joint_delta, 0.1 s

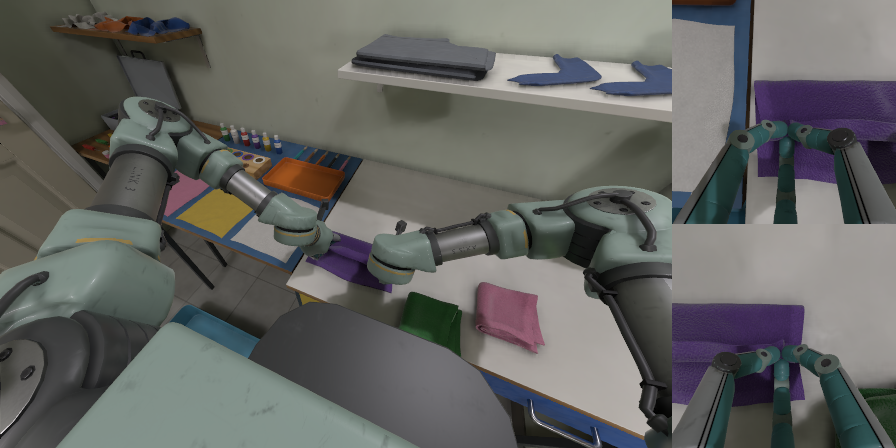R joints 90 6 -113 118 -159 100 30, 450 19 786, 49 0 -87, -44 -86 -25, 5, tips 0 -14 145, 9 1 147, -8 1 147. L joints 100 43 -131 134 -164 78 26, 453 213 785, 48 0 -88, 43 -87 24, 5, tips 0 14 144, 8 1 146, -9 -1 146. Torso joints 287. Base. Head 22 48. Camera 99 31 1320, 62 25 -75, 37 -93 0

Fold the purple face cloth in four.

R501500503501507501497508t500514492i475490482m525489482 L501502499505497503500505t500487493i476508483m524509484 B500500500 E499500
